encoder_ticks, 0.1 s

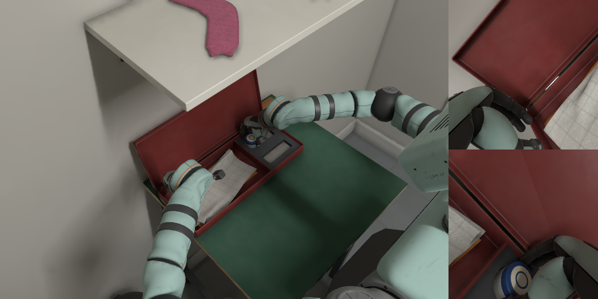R joints 78 37 -61 83 67 -87 88, 647 -82 38, 0 1 -100, 100 0 0, 37, tips 13 13 105, 18 62 105, 3 61 105. L joints 78 68 -62 104 79 -80 83, 603 229 100, 0 0 -100, -100 -1 0, 20, tips 13 -23 104, 18 -56 105, 3 -56 105. Torso joints 177. Base. Camera 110 470 919, 49 -40 -77, -67 -74 -4
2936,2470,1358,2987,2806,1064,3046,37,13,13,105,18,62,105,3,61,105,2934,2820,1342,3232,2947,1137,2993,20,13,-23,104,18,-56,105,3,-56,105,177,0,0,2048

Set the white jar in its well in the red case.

2936,2470,1358,2987,2806,1064,3046,22,17,41,98,17,43,100,4,52,102,2933,2820,1342,3231,2947,1137,2993,20,13,-22,105,18,-56,105,3,-55,105,177,0,0,2048
